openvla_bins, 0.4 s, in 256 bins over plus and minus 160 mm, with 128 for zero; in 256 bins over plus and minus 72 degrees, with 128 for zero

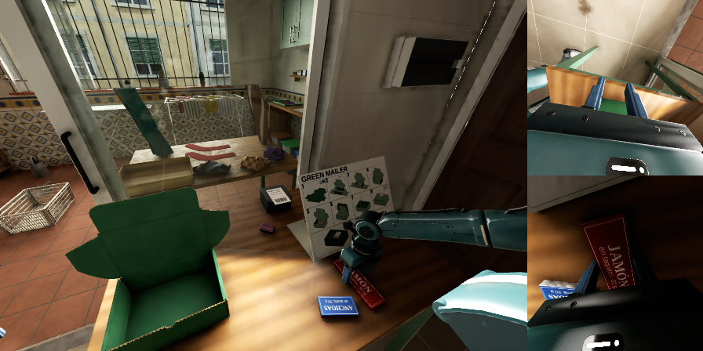R 286 317 598, 2 89 46, 93 -19 32, 58. L -484 300 327, 1 87 49, -41 -44 80, 36. Base. Camera 584, 0 -87 -50

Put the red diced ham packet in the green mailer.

128 105 114 128 128 128 125 128 128 128 128 128 128 84 128 128 128
